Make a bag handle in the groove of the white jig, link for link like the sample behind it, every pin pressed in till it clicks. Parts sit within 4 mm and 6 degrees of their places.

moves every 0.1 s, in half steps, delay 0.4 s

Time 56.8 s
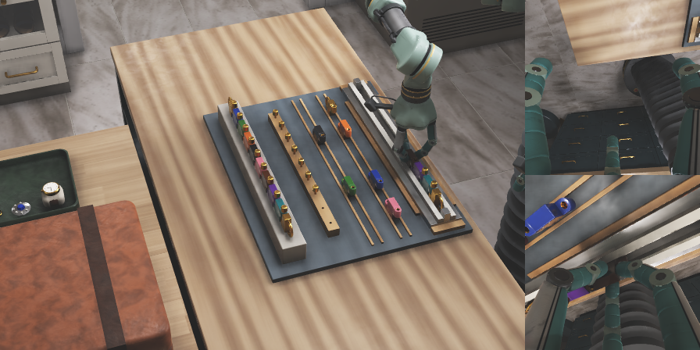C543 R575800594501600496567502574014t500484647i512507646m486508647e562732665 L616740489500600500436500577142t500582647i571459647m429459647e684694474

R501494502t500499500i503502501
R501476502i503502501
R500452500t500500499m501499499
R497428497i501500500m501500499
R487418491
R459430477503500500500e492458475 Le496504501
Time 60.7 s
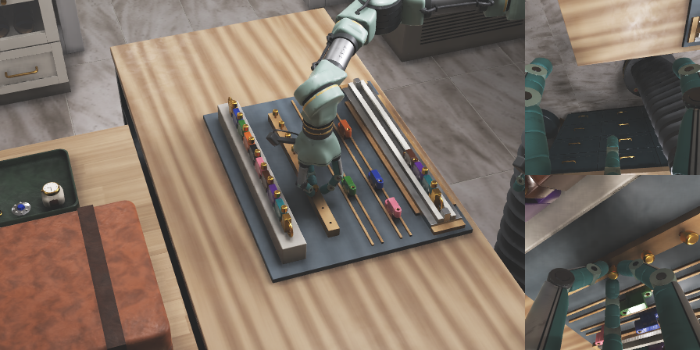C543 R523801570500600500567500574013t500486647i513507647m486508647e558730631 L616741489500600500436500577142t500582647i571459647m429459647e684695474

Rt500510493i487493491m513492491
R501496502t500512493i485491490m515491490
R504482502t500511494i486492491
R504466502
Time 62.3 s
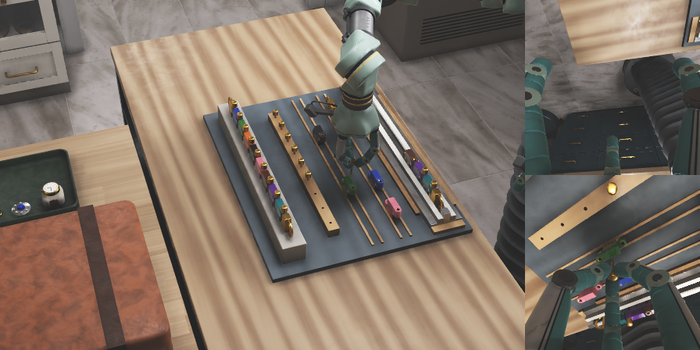C543 R544788577499600500567501574007t500490646i510506646m489506647e558723645 L616740489500600500436500577142t500582647i571459647m429459647e684695474

R597492532
R573498524
R543500513
R521498506
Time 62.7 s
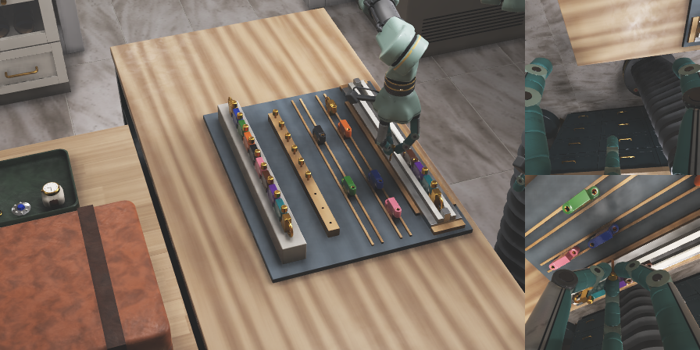C543 R565785583499600499567501574007t500490646i510506646m489506647e559723653 L616741489500600500436500577142t500582647i571459647m429459647e684695474

hold
hold
R503498500
hold
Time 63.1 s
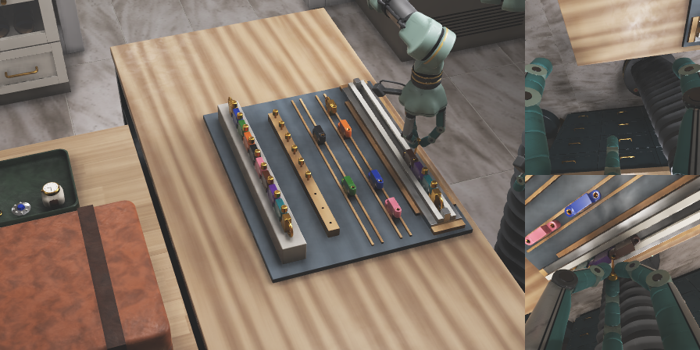C543 R577785587499600499567501574007t500490646i510506646m489506647e559723655 L616740489500600500436500577142t500582647i571459647m429459647e684695474

R503506500t500515491i481488486m521489486
R503518500t500518489i477486483m524487483
R503530500
R503534500
R501534502
R501530502
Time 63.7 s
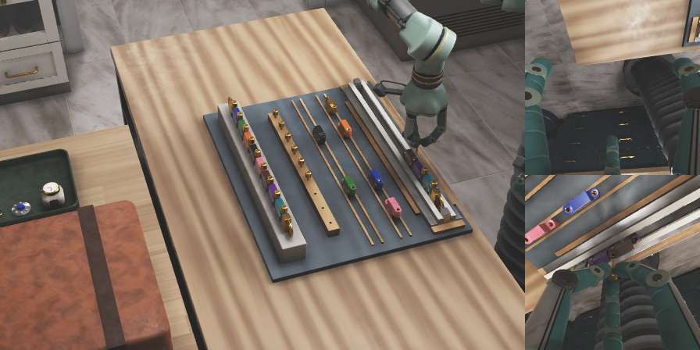C543 R577785587500600500567500574007t500490646i510505646m489506647e559724655 L616741489500600500436500577142t500582647i571459647m429459647e684695474

R501522502
hold
R501508502t500509496i488493493m513493493
Rt500501500i499500500m501500500
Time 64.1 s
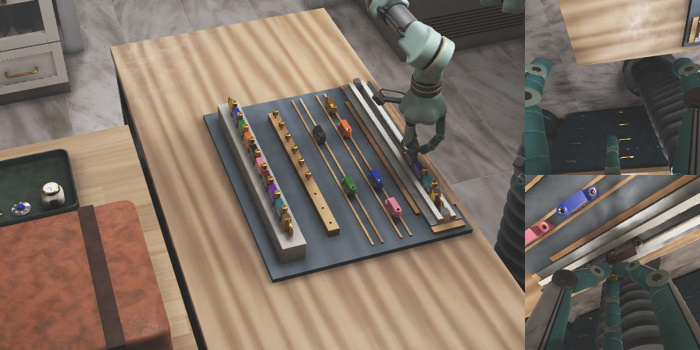C543 R577791587500600500567500574006t500490646i510505646m489506647e559727655 L616741489500600500436500577142t500582647i571459647m429459647e684695474

Rt500499500i501501500m499501500
Rt500497500i502501500m498501500
Rt500496499i503501499m497501499
Rt500495500i504502500m496502500
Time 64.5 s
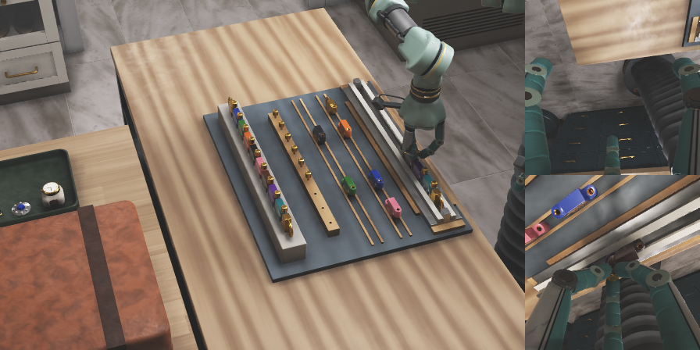C543 R577793587500600500567500574006t500490646i510505646m489507646e559728655 L616740489500600500436500577142t500582647i571459647m429459647e684695474

Rt500496500
Rm499501500
R503486500i501501500
R503466500t500499500
